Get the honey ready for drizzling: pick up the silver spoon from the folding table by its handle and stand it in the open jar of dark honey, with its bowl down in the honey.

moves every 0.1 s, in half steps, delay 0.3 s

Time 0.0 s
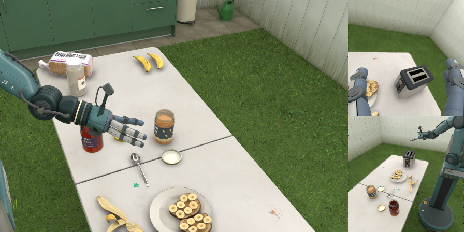C540 R489649411596529496508461408106t500437622i510562623m490562623e387603422

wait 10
R500502500
R500510500e500510500
R500520500e500522500
R500528500e497530500
R500536500e500536500
R499544499e503540500
R500550500e504542499
R500548500e504542499
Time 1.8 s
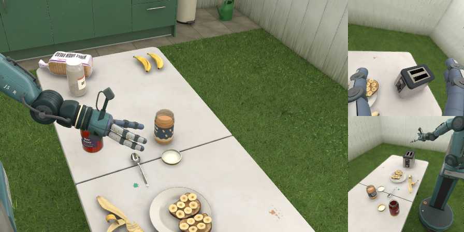C540 R489655411596529496508461408106t500437622i510562623m490562623e387609422

R500542500e500540500
R500540500e500540500
R499538501e499540501
R497538500e499540501
R499542499e500540500
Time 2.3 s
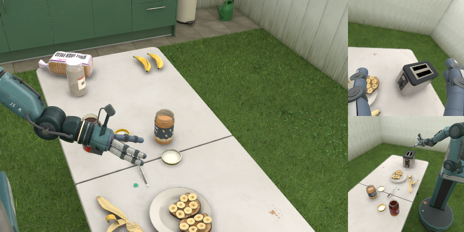C540 R489666411596529496508460408106t500437622i510562623m490562623e388618422

R501540499e501542499
R500540500e500542500
R500540500e499542501
R500542500e500542500
R500542500e500542500
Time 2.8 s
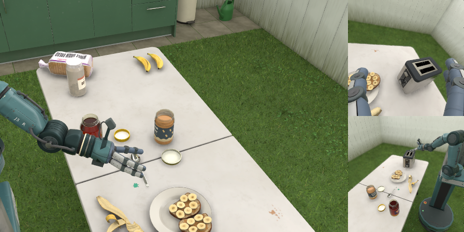C540 R489678411596529496508460408106t500437622i510562623m490562623e388631422

R499542499e500542500
R499542499e500542500
R500540500e500542500
R500538500e497542500
R500540500e497542500
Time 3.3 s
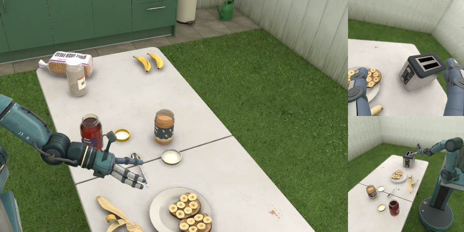C540 R489690411596529496508460408106t500437622i510562623m490562623e388643422

R500542500e500542500
R500542500e500542500
R500542500e500542500
R500536500e497542500
R499530501e493540501
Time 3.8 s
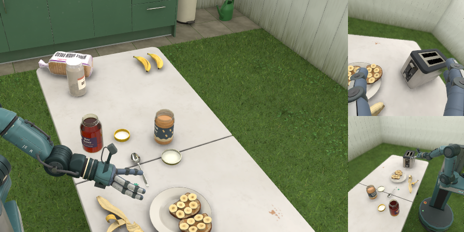C540 R489701411596529496508460408106t500437622i510562623m490562623e388655422

R497520500e493530501
R500510500e499514501
hold
hold
hold
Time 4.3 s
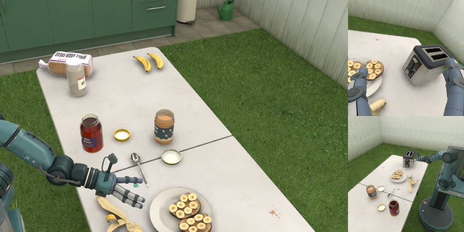C540 R489709411596529496508461408106t500437622i510562623m490562623e386663422

R501502501t500501500i500499500m500499500
R514510509497498505500t500509500i500491500m500491500
R529520517492494512500t500512500i500488500m500488500
R545532532488490519500t500511500i500489500m500489500
R555542544483486523500t500508499i500490499m500490499
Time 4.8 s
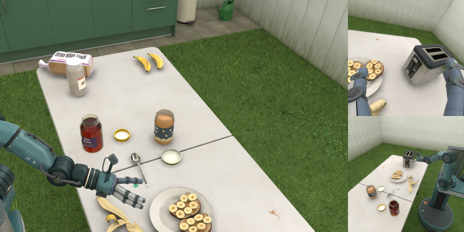C540 R490710412595531496509460409106t500439623i510560624m490560624e388663422

R556548554480482526500t500507499i500489497m500489497
R556550563480478529500t500506500i500489494m500489494
R551550570480476529500t500506498i500487488m500487488
R545550569480474529500t500507495i500488488m500488488
R535550573480472529500t500508492i500489491m500489491
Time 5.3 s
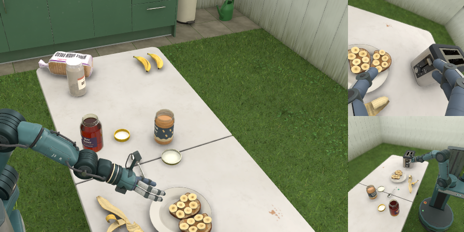C540 R504722425586551502531450419073t500454622i510541621m490541621e404667423

R531548574480472529500t500509490i500490496m500490496
R521544578481470527500t500511490i500491499m500491499e570514510
R511542579481468527500t500509493i500495500m500495500e566516511
R504540577481466527500t500507497i500496500m500496500
R497540578483464526500t500505499
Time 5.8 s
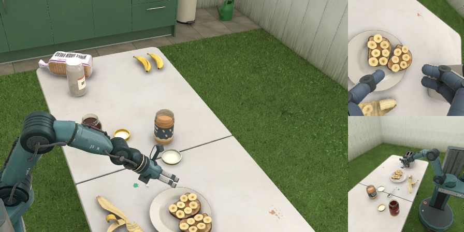C540 R514734442570571509560449439046t500465613i510525609m490525609e421669426

R489540574484464525500t500505500
R482542573484464525500t500506500
R473544569484464525500
R469548565484464525500
R464554559486464523500
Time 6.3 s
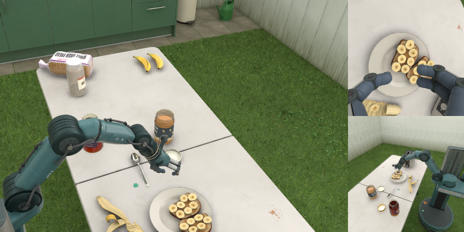C540 R513747465544589513588461474029t500476608i510520609m490520609e439678433

R458558556489462523500
R453564550489464523500
R451568544487464522500
R451566535490468519500
R456562529492472518500
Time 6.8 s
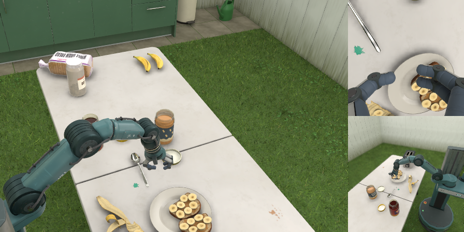C540 R502763481518598511598481511026t500479608i510520609m490520609e446691443

R462552520494476514500
R469542514497482511500
R477530510497488508500
R486520505498492504500
R491510502500496503500
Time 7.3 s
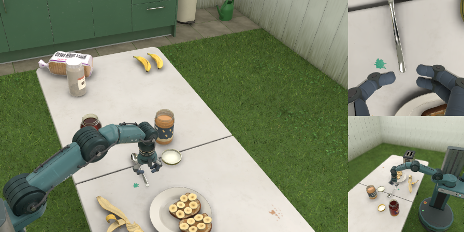C540 R491778488502600506594496535026t500479608i510520609m490520609e448702449

hold
hold
hold
hold
R497498497
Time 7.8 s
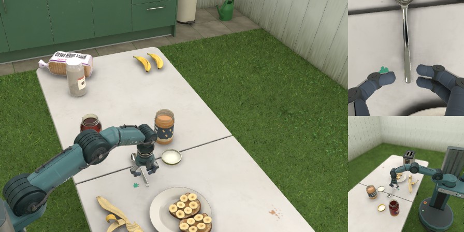C540 R489782489498600505592500540026t500479608i510520609m490520609e448706451

R497496497
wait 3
R497502500
R497506503
R497508505500498500500
R497508505
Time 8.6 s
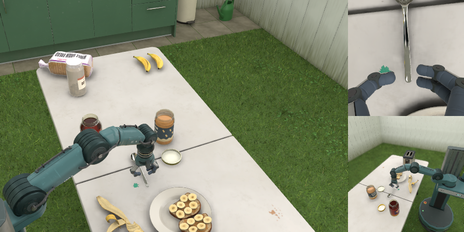C540 R489781489498600505592500539026t500479608i510520609m490520609e448706451

R497508503
R499508501
R497510500
R499510499
R499510499
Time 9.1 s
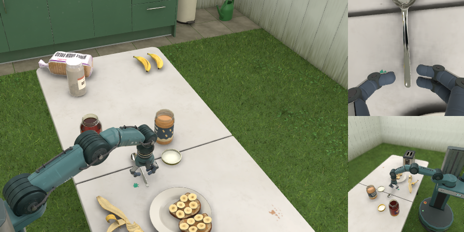C540 R488784490498600505592500540026t500479608i510520609m490520609e448709452

R499508499
R499510499
R499510499
R499510499
R499508499
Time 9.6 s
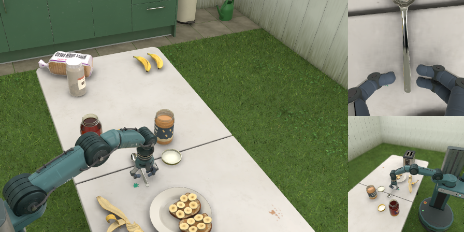C540 R489787490498600505592500540026t500479608i510520609m490520609e449711452

R497510497
R496510498
R497510500
R499508499
R499510499
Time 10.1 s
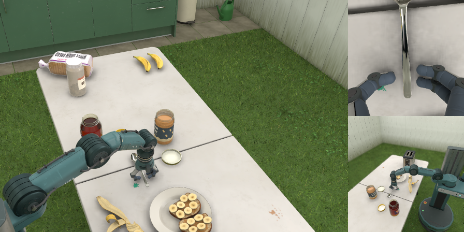C540 R488790490497600505592500540026t500479608i510520609m490520609e449713452

R499498499t500498500
Rt500501500i500498500m500499501
Rt500502499i500497499m500497500
Rt500504499
hold
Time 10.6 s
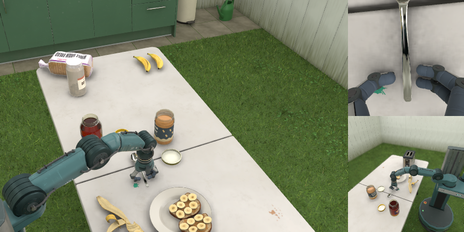C540 R489791490498600505592500540026t500479608i510520609m490519609e449714452

Rt500503499
Rt500503501i500496501m500496501
hold
Rt500503501i500496501m500496501
Rt500503500i500495500m500495500
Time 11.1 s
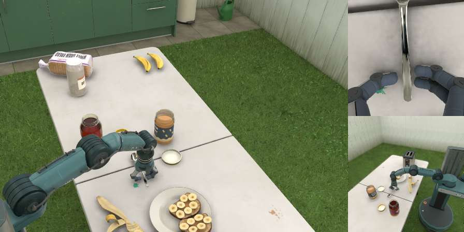C540 R489791490498600505592500540019t500483607i510516608m490516609e449713452

Rt500503500i500495500m500495500
Rt500503500i500495500m500495500
Rt500504500i500495500m500495500
Rt500499500i500495500m500501500
Rt500501499i500499499m500499499
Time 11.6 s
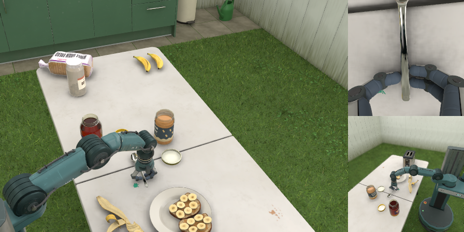C540 R489791490498600505592500540009t500487608i510510609m490510609e449713452

Rt500504497i500497497m500497498
Rt500507495i500496496m500495497
Rt500506497
Rt500506497i500495498m500495498
Rt500504499i500496499m500496499
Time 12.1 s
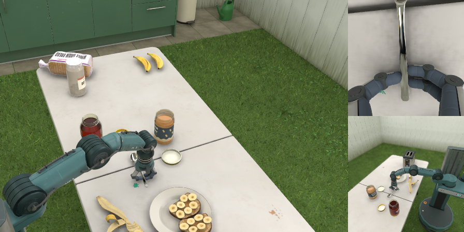C540 R489791490498600505592500540006t500488608i510508609m490508609e449713452

R499498499t500502500i500498500m500498500
R497492500i500498499
R497482500
R499468499t500503499i500497499m500497500
R497456497501498499500
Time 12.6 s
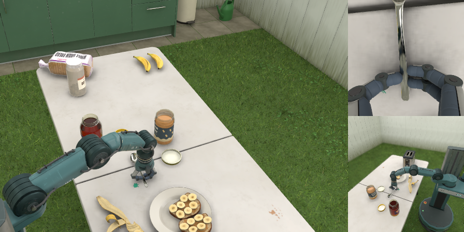C540 R489790490498600505592500540005t500488608i510508609m490508609e449713452

R497440497500494497500t500504498m500497499
R494422500502490496500
R491406502505484490500
R485396508505476485500
R476394516504470480500
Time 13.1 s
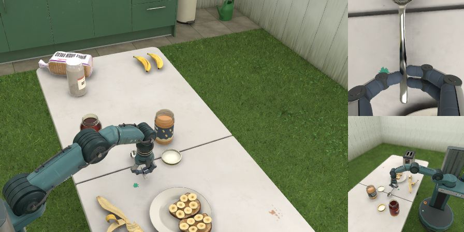C540 R488776490499600506590498544004t500488609i510507609m490507609e447703451

R470398521504468478500
R466402525504466475500
R464404529504466475500
R461408532503466473500
R458414532500466470500
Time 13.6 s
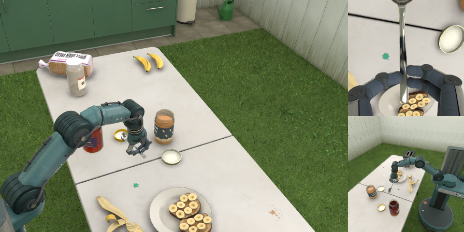C540 R483749495516598512572480566004t500488609i510507609m490507609e434683447

R455418534499466469500
R455422537499466469500
R455428537498468467500
R454434538495468464500
R451438541494468463500
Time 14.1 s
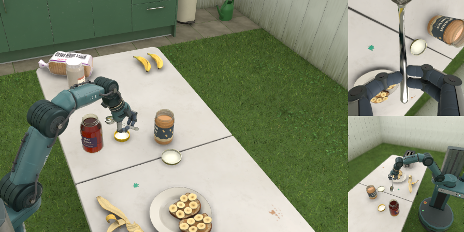C540 R472725505537590522539463584004t500488609i510507609m490507609e418672445

R449444540492470464500e460490500
R449450540491470463500
R451460541488470460500
R448468544487472458500
R446480545485474459500
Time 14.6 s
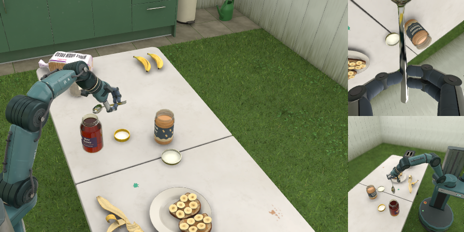C540 R461711515556577530504462592004t500488609i510507609m490507609e408669445

R448494544484476458500
R451504541483480459500
R454510538485482462500
R460514533486484467500
R467514526489488472500
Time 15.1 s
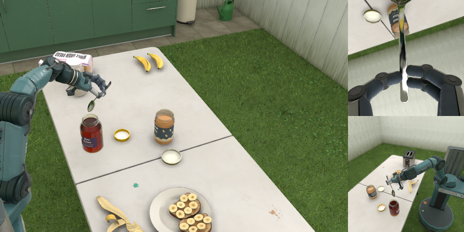C540 R446705528575554537467483593004t500488609i510507609m490507609e394670451

R476514518490492480500
R485516510494496487500
R491514505496498493500
hold
hold
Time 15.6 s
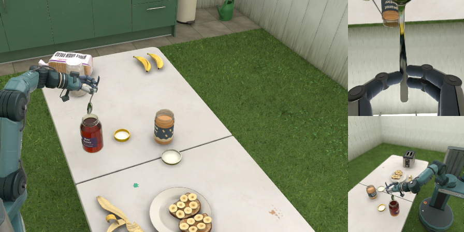C540 R438709535582541540456501590004t500488609i510507609m490507609e389673456

hold
hold
hold
R502498496
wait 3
R499506496
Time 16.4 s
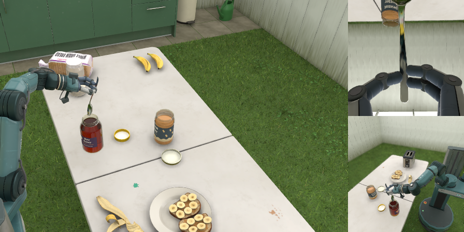C540 R438710536583539540455503589004t500488609i510507609m490507609e389673457

R499516496
R499526496
R496534496t500505497i500499500m500499500
R495544494
R495554494
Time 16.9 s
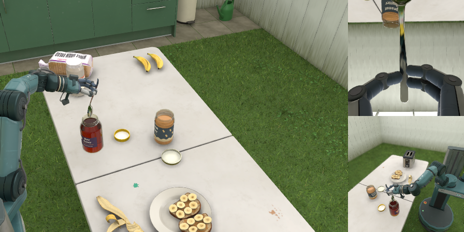C540 R438714535583539540455503589004t500488609i510507609m490507609e389674458

R492560494
R491558492
R488558492
R488558492i500498499m500497498
R491552492
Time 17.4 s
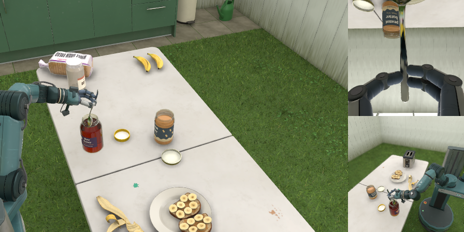C540 R436727535583539540455503589004t500489608i510507610m490507610e388676461

R492544494
R495534494
R496526496
R497516497
R497508497
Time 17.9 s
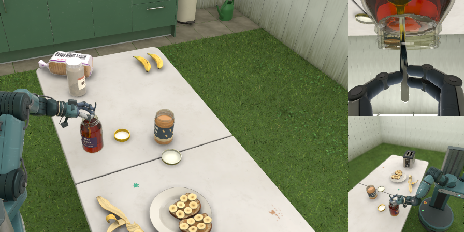C540 R434742533583539540455503589004t500489608i510507609m490507609e387682467

R497502497
hold
hold
hold
Rt500502498i500499499m500499499
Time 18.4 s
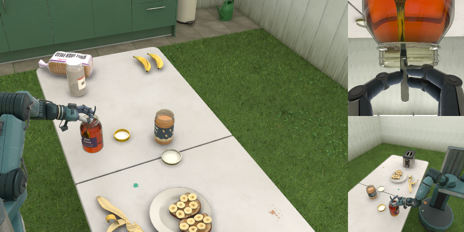C540 R433745533583539540455503589004t500489608i510507609m490507609e387683468

Rt500501500i500499500m500499500
Rt500498500i500502500m500502500
Rt500497500i500503500m500503500
Rt500495500i500505500m500505500
Rt500492500i500509500m500509500
